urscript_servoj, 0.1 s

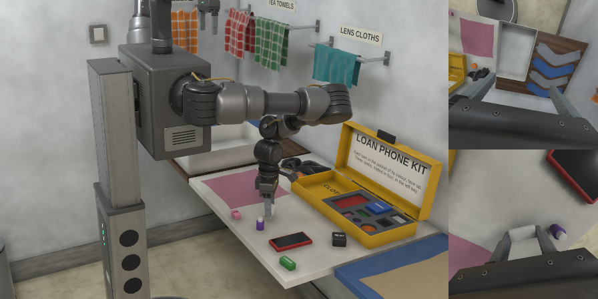R joints 88 13 -128 126 -61 -25 58, 352 -162 819, 5 -4 -100, -64 -77 0, 49. L joints -7 147 17 100 -79 55 119, 398 454 1318, 0 0 -100, 0 100 0, 110. Torso joints 770. Base. Camera -403 -1389 1648, 39 83 -39, 90 -43 1
servoj([1.5388, 0.2333, -2.2397, 2.1939, -1.0662, -0.4357, 1.0063]) # right
rq_move(142) # right
servoj([-0.1303, 2.5589, 0.2957, 1.7415, -1.3817, 0.9651, 2.0689]) # left
rq_move(0) # left
set_torso([0.770])
set_base([0.000, 0.000, 0.0000])

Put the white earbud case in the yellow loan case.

servoj([1.5288, 0.3557, -2.1971, 2.1390, -0.9676, -0.3066, 0.8032]) # right
rq_move(157) # right
set_base([0.000, 0.000, -0.0001])
